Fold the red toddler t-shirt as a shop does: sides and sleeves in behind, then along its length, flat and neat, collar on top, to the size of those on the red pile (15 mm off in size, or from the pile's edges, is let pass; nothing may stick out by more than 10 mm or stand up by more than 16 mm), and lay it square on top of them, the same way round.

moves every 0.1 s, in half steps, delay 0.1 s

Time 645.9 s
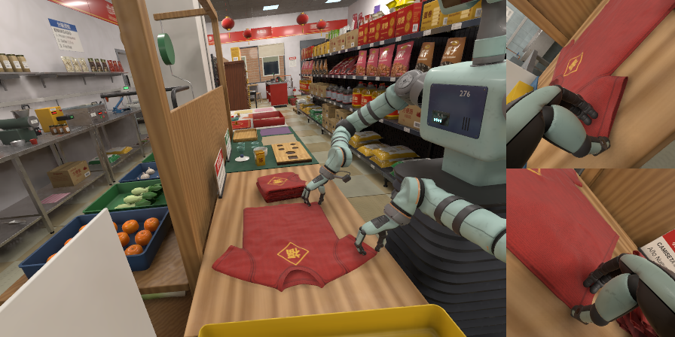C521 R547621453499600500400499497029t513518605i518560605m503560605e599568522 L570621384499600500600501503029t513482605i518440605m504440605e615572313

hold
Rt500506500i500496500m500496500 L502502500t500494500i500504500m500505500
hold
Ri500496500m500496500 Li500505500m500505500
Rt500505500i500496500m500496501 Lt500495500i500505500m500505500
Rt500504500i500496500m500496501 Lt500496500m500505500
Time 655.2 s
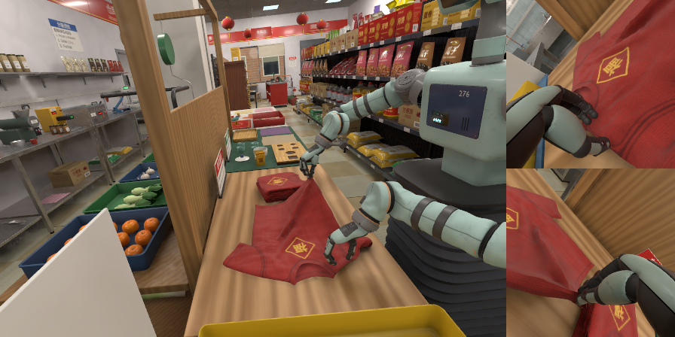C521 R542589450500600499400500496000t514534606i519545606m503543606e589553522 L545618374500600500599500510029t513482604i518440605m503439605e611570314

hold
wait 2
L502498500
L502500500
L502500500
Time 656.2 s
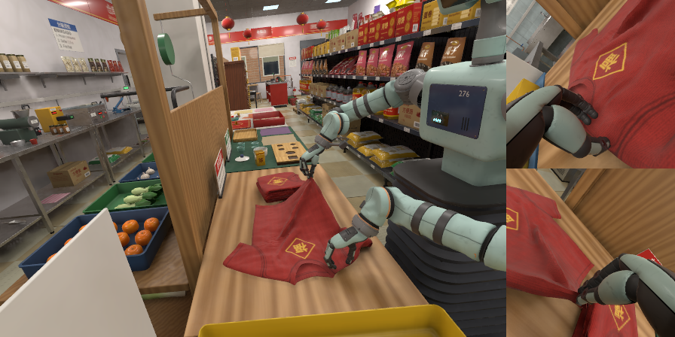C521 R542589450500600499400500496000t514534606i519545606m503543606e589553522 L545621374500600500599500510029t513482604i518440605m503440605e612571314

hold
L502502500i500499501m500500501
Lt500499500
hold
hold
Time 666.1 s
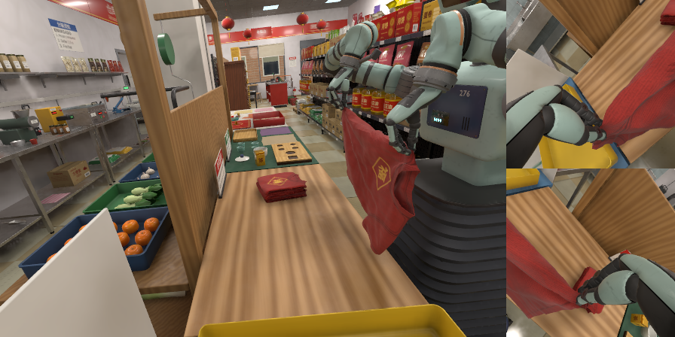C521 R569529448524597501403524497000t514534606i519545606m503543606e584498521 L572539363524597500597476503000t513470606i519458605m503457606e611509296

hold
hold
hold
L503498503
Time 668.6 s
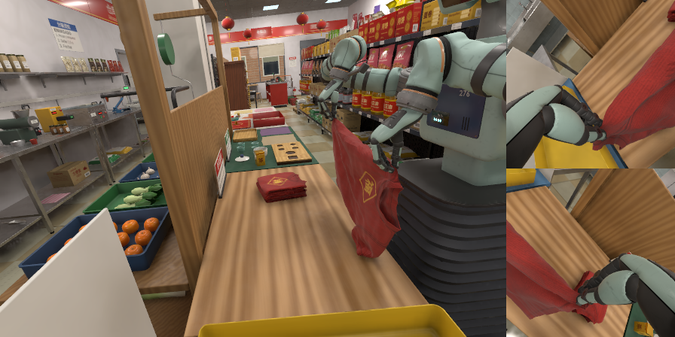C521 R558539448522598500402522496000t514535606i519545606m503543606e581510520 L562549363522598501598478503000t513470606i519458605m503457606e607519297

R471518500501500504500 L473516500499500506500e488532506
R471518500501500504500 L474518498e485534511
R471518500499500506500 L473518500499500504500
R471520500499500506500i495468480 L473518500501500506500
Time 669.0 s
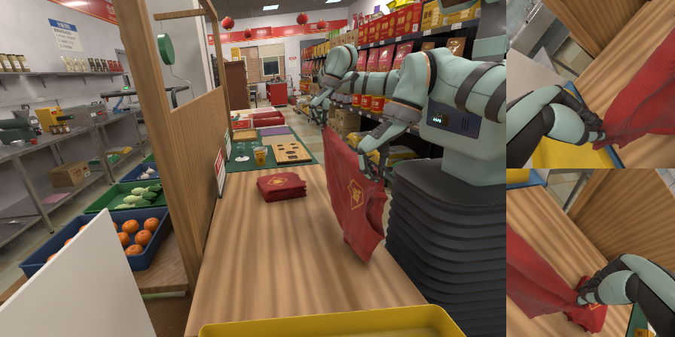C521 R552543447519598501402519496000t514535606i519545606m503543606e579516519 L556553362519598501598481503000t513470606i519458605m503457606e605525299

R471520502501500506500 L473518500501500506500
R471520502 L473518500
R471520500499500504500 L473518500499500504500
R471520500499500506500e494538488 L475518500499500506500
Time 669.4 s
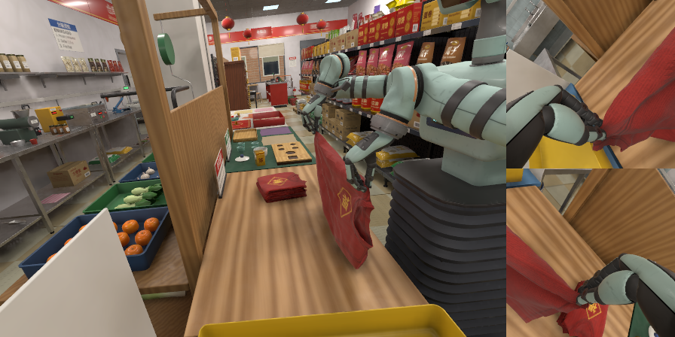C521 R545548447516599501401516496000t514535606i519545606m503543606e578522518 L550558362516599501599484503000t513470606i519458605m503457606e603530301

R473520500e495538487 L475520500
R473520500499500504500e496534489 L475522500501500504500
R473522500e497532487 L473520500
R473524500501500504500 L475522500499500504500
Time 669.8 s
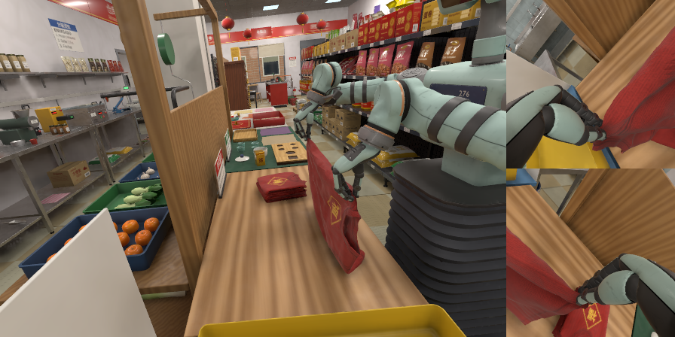C521 R537554447514599500401514496000t514535606i519545606m503543606e577530515 L543564362514599501599486503000t513470606i519458605m503457606e602536303

R473522500 L475522500499500504500
R475522500 L475522500499500504500
R475522500499500504500 L475522500499500504500
R475524500 L476524499
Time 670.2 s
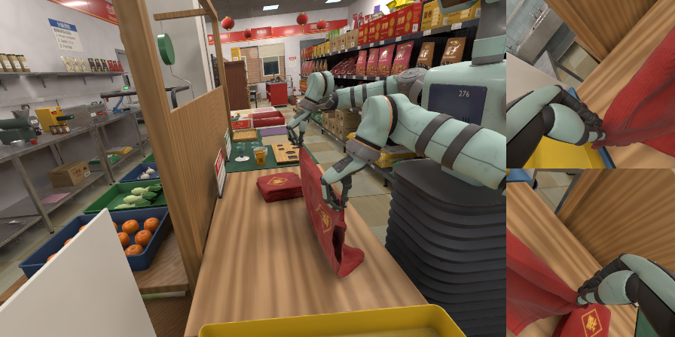C521 R531559447512599500401512496000t514535606i519545606m503543606e577535513 L537569362512599500599488503000t513470606i519458605m503457606e600541305

R475524500499500504500 L475524500501500504500
R473524500 L475524500
R473524500 L477524501
R475524500501500504500 L476522499499500504500
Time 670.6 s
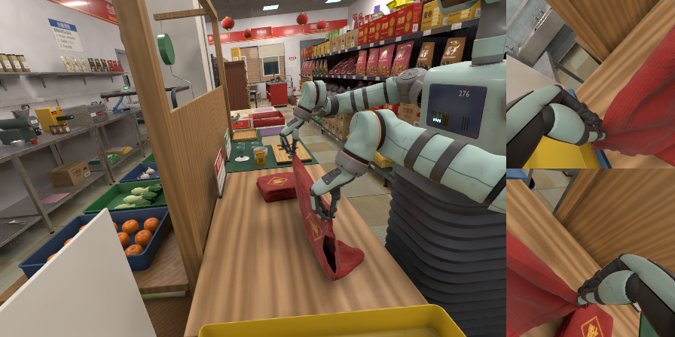C521 R525565447510599500401510496000t514535606i519545606m503543606e577540511 L531575362510599501599490503000t513470606i519458605m503457606e599545308

R476526499 L475522500
R476524499 L477524501
R475524500499500504500 L477524501499500504500
R475524500 L476524499
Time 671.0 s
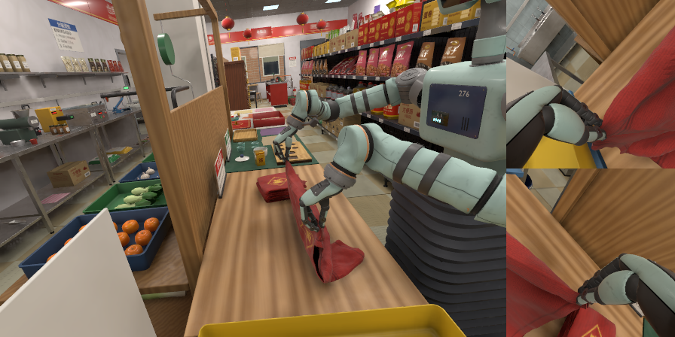C521 R519571446509600500400509496000t514535606i519545606m503543606e577544508 L525581361509600500600491503000t513470606i519458605m503457606e598549311

R475524500499500504500 L476524499499500504500
R475524500 L476522499501500504500
R475522500501500504500 L475522500501500504500
R475522500 L475522500
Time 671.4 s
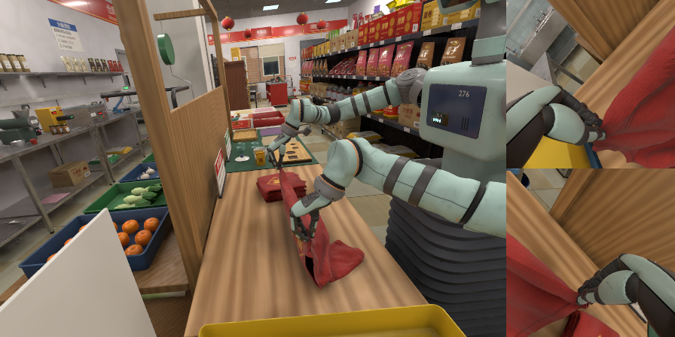C521 R512577446507600500400507496000t514535606i519545606m503543606e577547505 L519587361506600501600494503000t513470606i519458605m503457606e596552314

R475524500499500504500 L477522501499500504500
R475524500499500504500 L477524501
R475524500499500504500 L477524501499500504500
R475524500499500504500 L475522500501500504500
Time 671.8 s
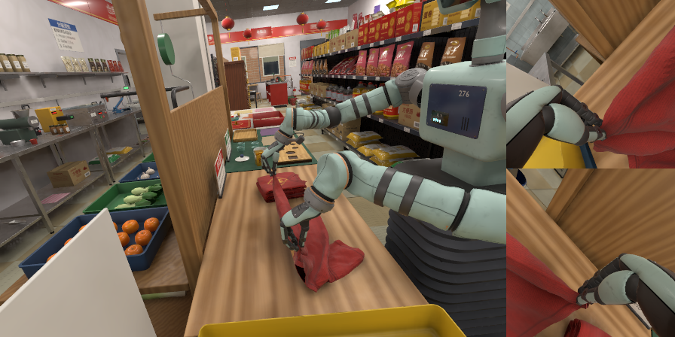C521 R506583446504600500400504496000t514535606i519545606m503543606e577549502 L513593361505600500600495503000t513470606i519458605m503457606e595555318

R475524500501500504500 L475522500501500504500
R476524499501500504500 L476522499499500504500
R478522499499500504500 L480522499499500504500
R482518500499500504500 L482520500499500504500
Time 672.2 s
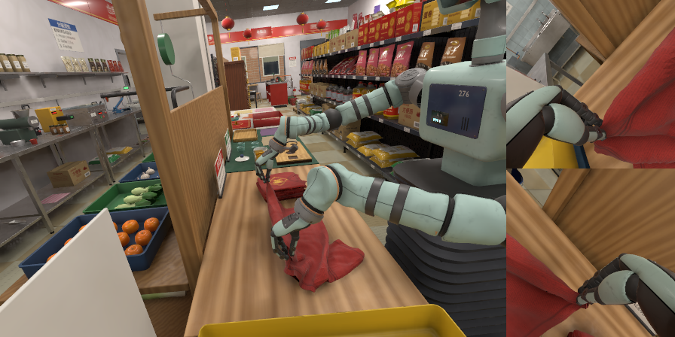C521 R499590446502600500400502496000t514535606i519545606m503543606e576551498 L507599361502600500600498503000t513470606i519458605m503457606e593557322

R485514501 L485514501
R492508500 L492508500
R498502502500500502500 L498502502500500502500
hold
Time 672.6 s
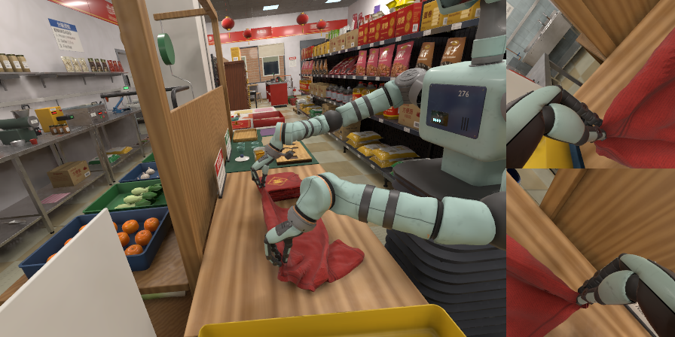C521 R497592446501600500400501496000t514535606i519545606m503543606e576552497 L504602361501600500600499503000t513470606i519458605m503457606e592557324

hold
hold
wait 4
R498500500 L498500500
R492502500 L492502500
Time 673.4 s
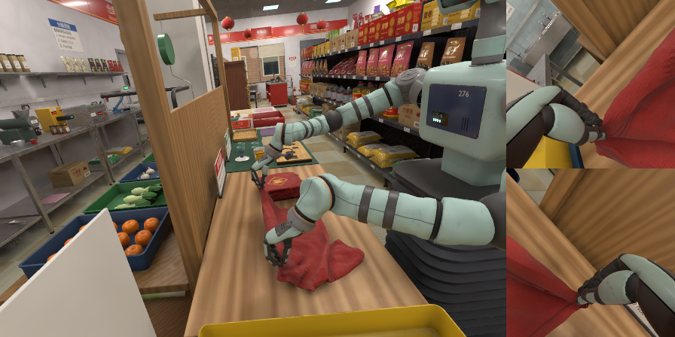C521 R497592446500600500400500496000t514535606i519545606m503543606e576552496 L504602361500600500600500503000t513470606i519458605m503457606e592558324

R486506499500502502500 L487506501
R482510500 L484510500
R478514499501500504500 L480512499500500502500
R476514499501500506500 L476514499
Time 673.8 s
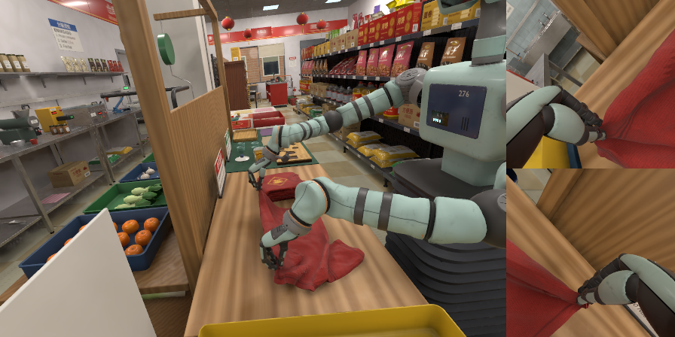C521 R493595445500600500400500497000t514535606i519545606m503543606e575551492 L500605361500600500600500503000t513470606i519458605m503457606e590558328

R475516500 L476514499
R475516500499500504500 L475514500
R478516499501500506500 L478516499
R477516501500500508500 L478516499
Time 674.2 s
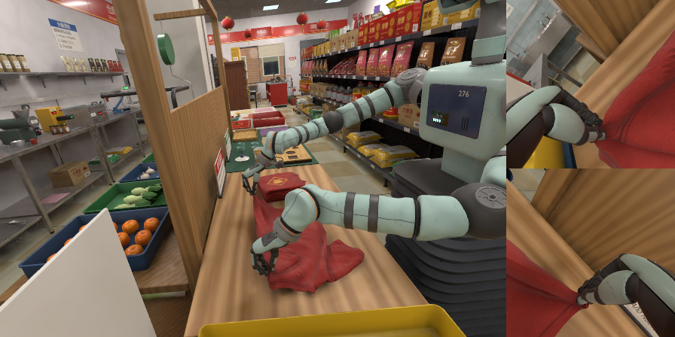C521 R486599445496600500400496497000t514535606i519545606m503543606e574551486 L494609360500600500600500503000t513470606i519458605m503457606e586557334

R478516499500500508500 L477516501
R478516499500500508500 L478516499
R480516499500500510500 L478514499
R484514500500500510500 L482512500
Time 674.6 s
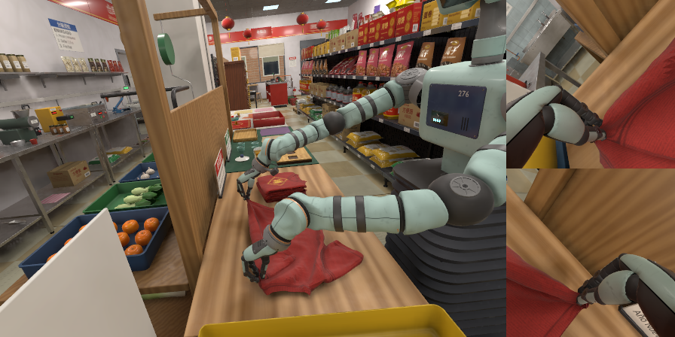C521 R480604445491600500400491497000t514535606i519545606m503543606e573550479 L488613360500600500600500503000t513470606i519458605m503457606e582555343

R489508502498500508500 L488510499
R495504503499500506500 L494506501
L500498502
L504496501
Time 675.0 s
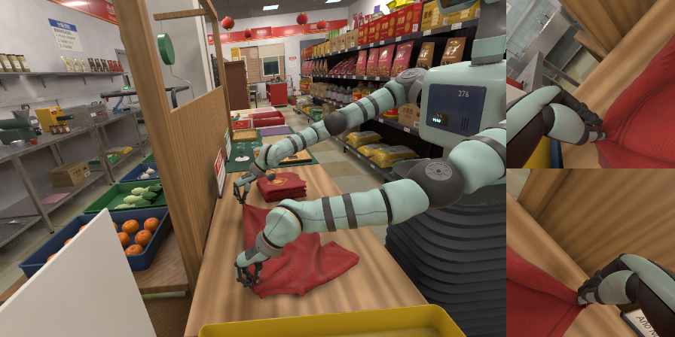C521 R477607445486599499401486497000t514535606i519545606m503541605e573550475 L485616360500600500600500503000t513470606i519458605m503457606e579552351

hold
hold
hold
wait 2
R508496500
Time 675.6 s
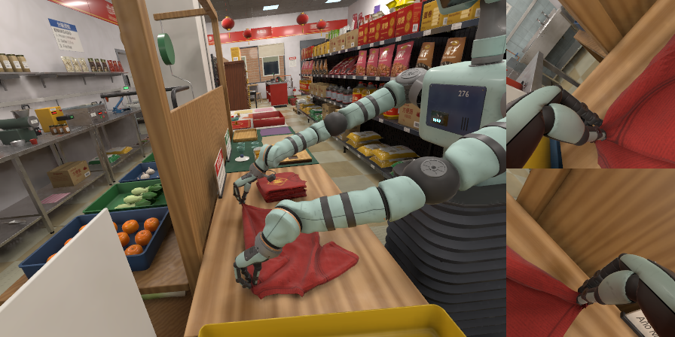C521 R477607445486599499401486497000t514535606i519545606m503541605e573550475 L485616360500600500600500503000t513470606i519458605m503457606e579552352

hold
hold
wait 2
R510498502500500498500
R514500501 L504496499502500502500
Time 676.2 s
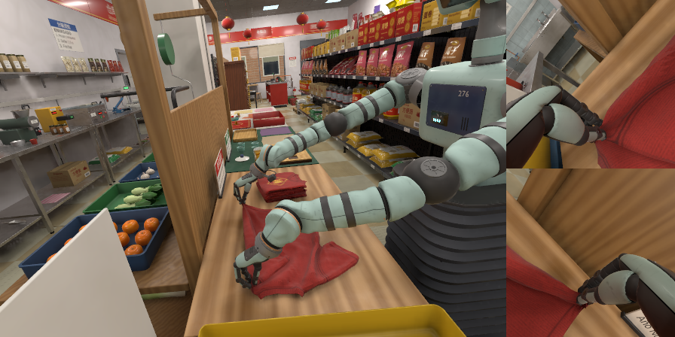C521 R477607445486599499401486497000t514535606i519545606m503541605e573550476 L485616360500600500600500503000t513470606i519458605m503457606e579552352

R520504503501500496500 L504498499501500504500
R524508503501500494500 L504500499499500504500
R526512502500500492500 L502500498499500504500
R526512502500500492500 L502498500
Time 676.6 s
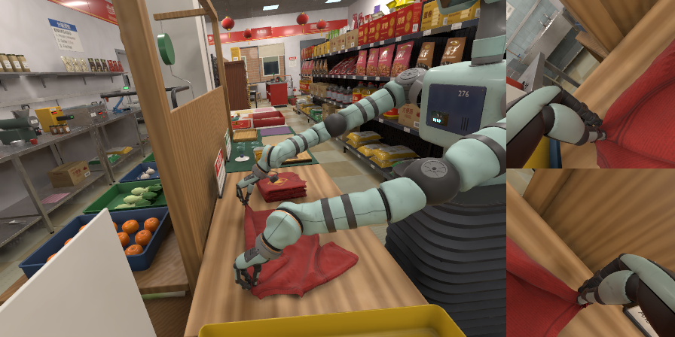C521 R481609445490599500401490497000t514535606i519545606m503541605e574553480 L484617359497600500600503504000t513470606i519458605m503457606e579552353

R529512500499500494500 L504500501500500502500
R529514500499500494500 L504500499499500504500
R526514502500500492500 L504498499
R527516500 L506498499500500502500
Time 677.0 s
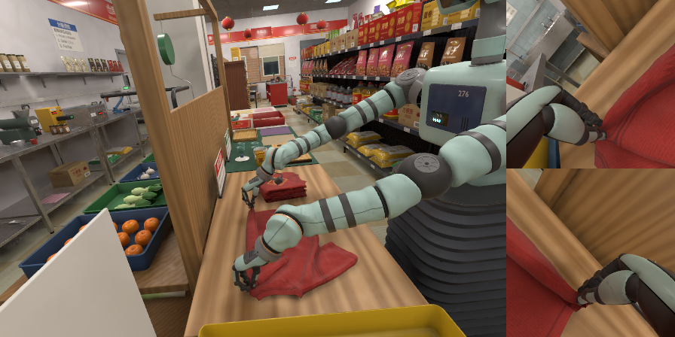C521 R487613445496600500400496497000t514535606i519545606m503541605e576556483 L483618359495600500600505503000t513470606i519458605m503457606e578551356

R522516501501500494500 L506498499499500504500
R518516500501500494500
R515512499 L507496497
R510508500500500498500 L508498500
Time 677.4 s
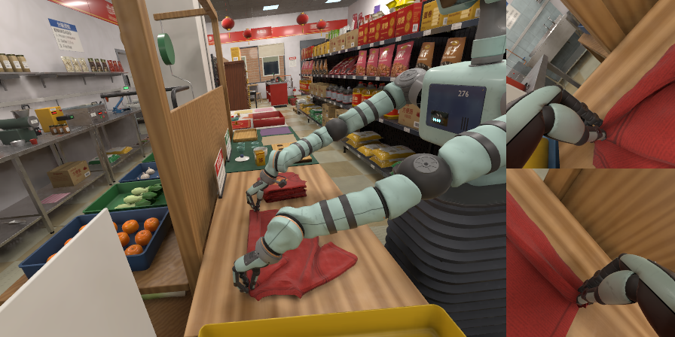C521 R491617445499600500400499497000t514535606i519545606m503541605e577558484 L483619359494600500600506503000t513470606i519458605m503457606e578551356

L508496502
hold
R504496501
L506494499502500502500
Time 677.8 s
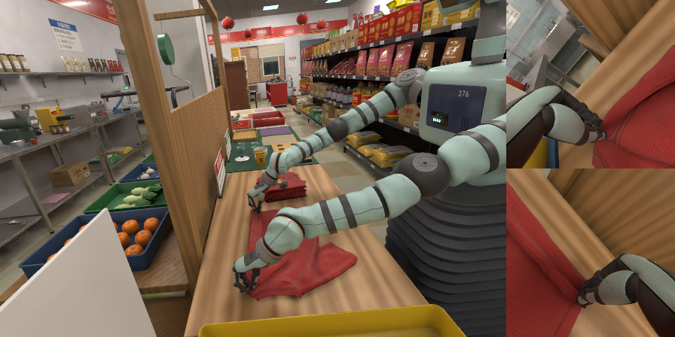C521 R491618445500600501400500497000t514535606i519545606m503541605e577558484 L483619359493600500600507503000t513470606i519458605m503457606e578551356

hold
L508496500500500500500
R504496501
hold
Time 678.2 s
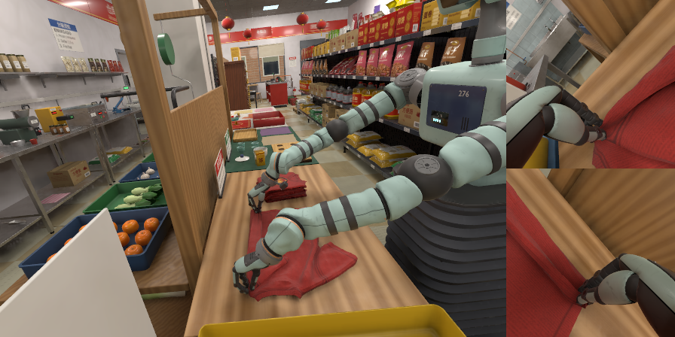C521 R491618445500600501400500497000t514535606i519545606m503541605e577558484 L483619359493600500600507504000t513470606i519458605m503457606e578552355

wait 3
R502496500
hold
hold
R506498499t506546470i495468481
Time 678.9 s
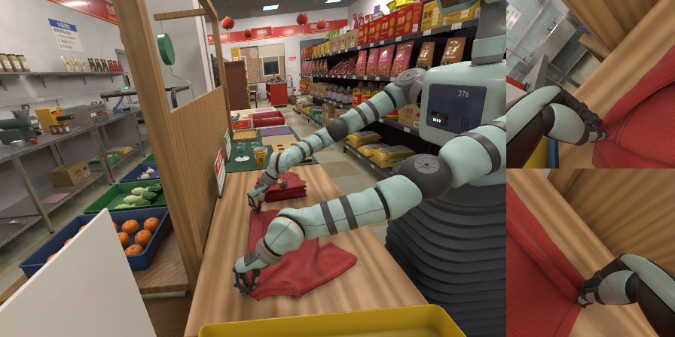C521 R491618445500600501400500497000t514535606i519545606m503541605e577558483 L483619359493600500600507504000t513470606i519458605m503457606e578552355

R508498500t504536480i497476487m501492494 Lt501481493i498508496m501503497
R508498502t500512494i499496497m500506499 L508494502t500497497i499495500m501492499
R510496502t499487499i499512499m500517500 Lt500509499i499483501m501486500
R510496500t499482498i499517499m499518500 Lt499513499i500481500m500484500
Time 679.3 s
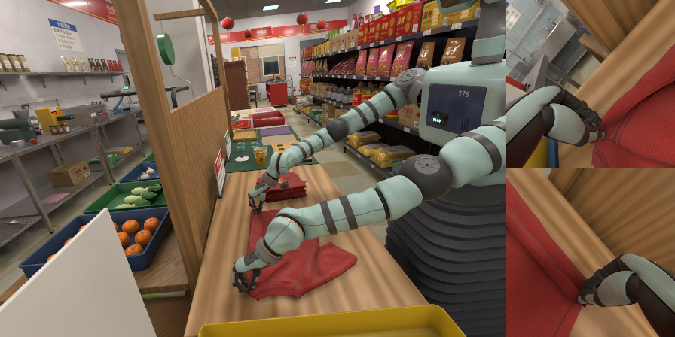C521 R492618445500600501400500497000t514535605i518548606m504548605e578559485 L483619359493600500600507504006t513470604i519452606m504450605e579552355

R508498500t499479498i499516498m499516500 Lt499513500i499486499
R508498500t499489499i500507499m499506500 L510494500t500507500i499495499m500495500
R510496502t500497500i500501500m500501500 Lt500502500
R510496500t500501501i500498501 Li500501500
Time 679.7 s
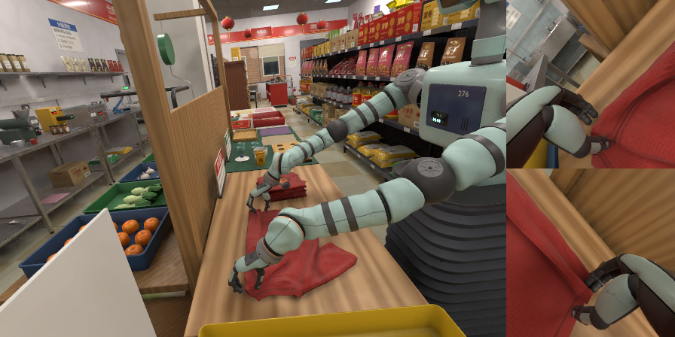C521 R494618445500600501400500497031t513518604i518561605m503561605e578560486 L483619359493600500600507504030t513482605i518439605m504440606e579553353

R508496500t500501501m500499500 L508494502
R508498502
R508496502
R508490500 L508488500
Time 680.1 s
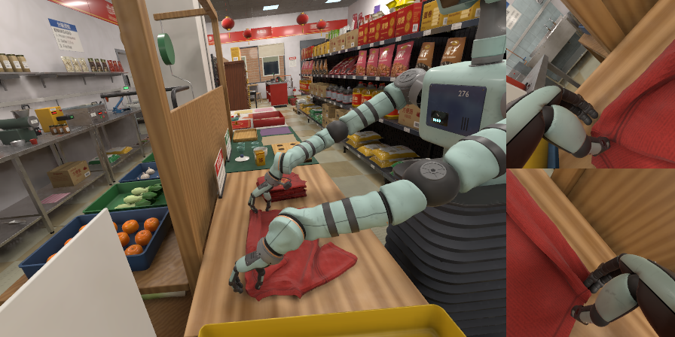C521 R495618445500600501400500497030t513518604i517560605m503561605e579561487 L483619359493600500600507504029t513482605i518440605m504440606e580553352

R508482500 L510478500
R506472499 L510470500
R508466502 L510464500
R512458501e496486519 L514458501
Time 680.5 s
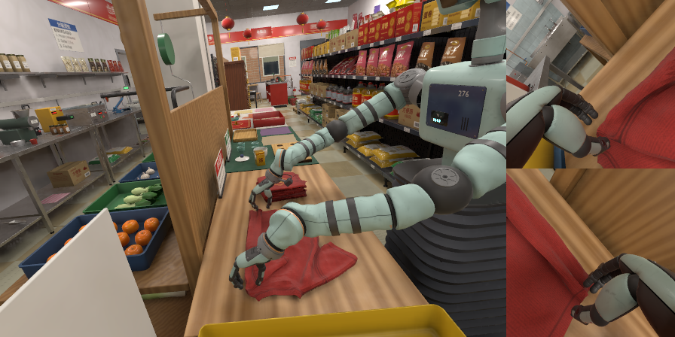C521 R496614445500600501400500497030t513518604i517560605m503561605e579560490 L484614359493600500600507504029t512482605i518440605m504440606e581555345

R518454500 L520454501
R526452502 L529452500500500498500
R532452503 L534452502501500496500
R534456502 L536456502501500496500
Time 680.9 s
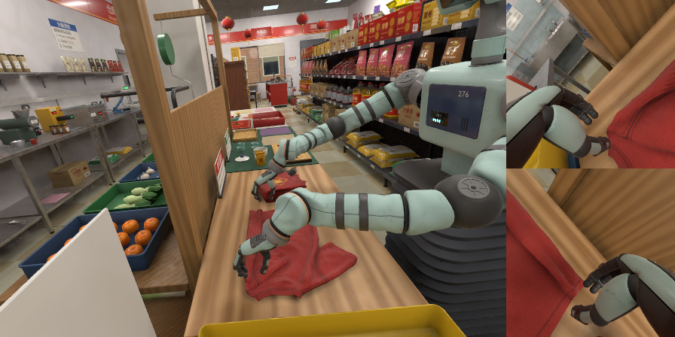C521 R500604445500600501400500497030t513518604i517560605m503561605e579558497 L490604359494600500600506504029t512482605i518440605m504440606e585555334

R534466502 L534464502501500496500
R530476503 L529476500499500494500
R522484501 L520484501
R512490501 L512490501501500496500
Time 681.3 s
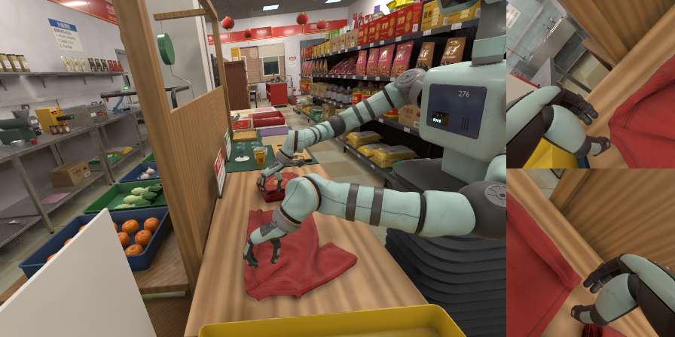C521 R507599446500600501400500497030t513518604i517560605m503561605e581559501 L496599359497600500600503504029t512482605i518440605m504440606e588555329

hold
hold
hold
hold
L504496509500506500500
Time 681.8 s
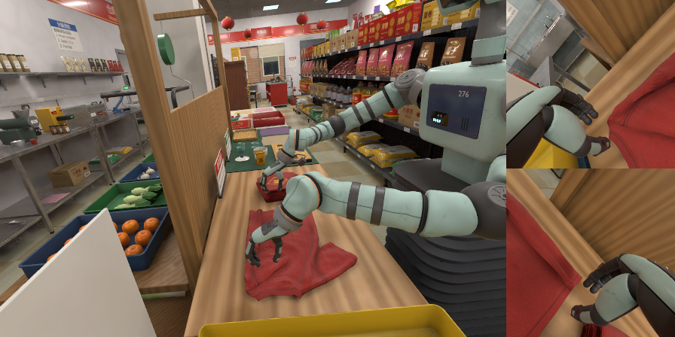C521 R507598446500600501400500497030t513518604i517560605m503561605e581559502 L496599359499600500600501503029t512482605i518440605m504440606e588555328

L505496515500512500500
L505498524500518500500
L505500530500524500500e492494508
L506504534500528500500
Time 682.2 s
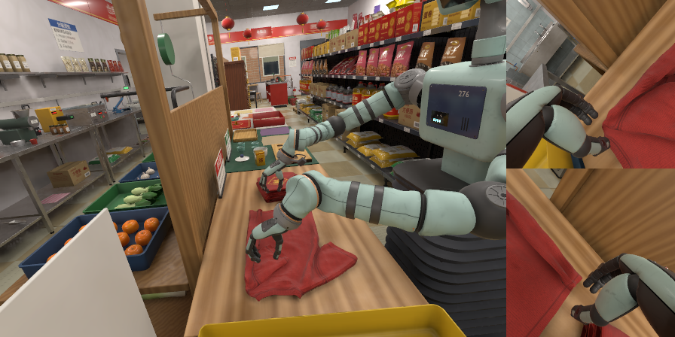C521 R507598446500600501400500497030t513518604i517560605m503561605e581559502 L496599364499600500600501491029t512482605i518440605m504440606e587555329

L506506536500530500500
L508508537500530500500
L508510537500530500500
L508514535500530498500
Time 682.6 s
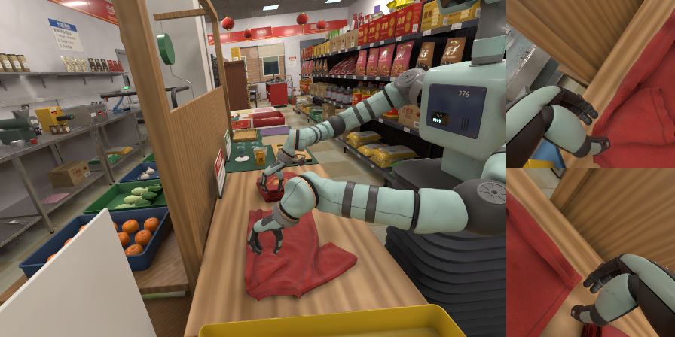C521 R507598446500600501400500497030t513518604i517560605m503561605e581559501 L498602373499600500594501465029t512482605i518440605m504440606e586555332

L508516535500530498500
L508516535500530500500
L508516535500532500500
L508516535500532500500
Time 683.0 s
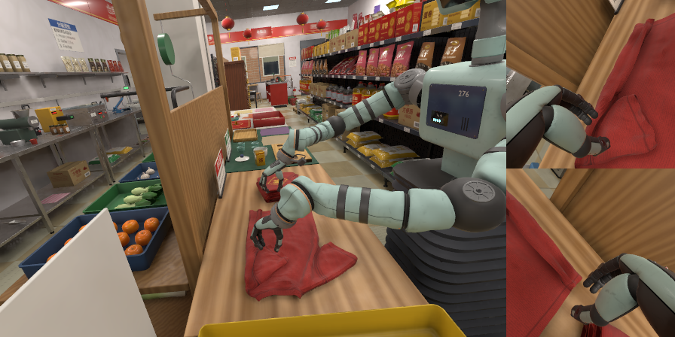C521 R507598446500600501400500497030t513518604i517560605m503561605e581559502 L499606379500600500585500447029t512482605i518440605m504440606e585556337

L510518535500532500500
L512524536500534500500
L512528536500536500500
L510530527500528500500
